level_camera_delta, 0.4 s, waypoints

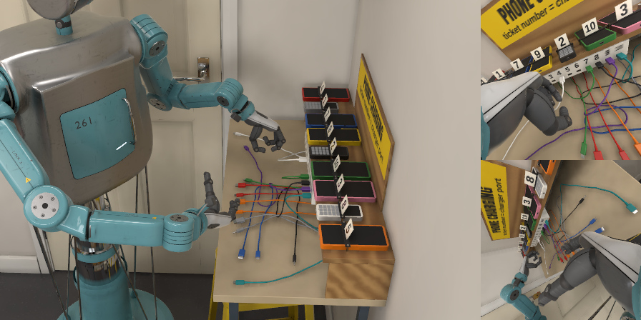R -43 871 1152, 8 -21 98, 59 80 12, 96, tips 15 -12 123, 21 106 124, 4 106 125. L 89 963 1462, 7 97 -24, -97 2 -23, 6, tips 18 -32 107, 18 -62 108, 6 -43 74. Base. Camera 1072, 0 56 83, 100 0 0

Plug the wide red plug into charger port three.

R500500500t500500500 L487504497501561501500t500500500i500500500m500500500 B500500500
